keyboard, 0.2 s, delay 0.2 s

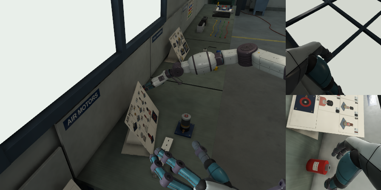R 42 845 1325, -46 66 59, -79 0 -61, 83, tips 21 7 153, 33 109 155, 9 110 154. L 82 403 330, -51 -17 84, 75 39 53, 119, tips 21 14 152, 30 -130 154, 6 -130 154. Base. Camera 1003, -1 58 82, 100 2 0

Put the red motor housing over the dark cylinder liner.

R> a6 f2 s1
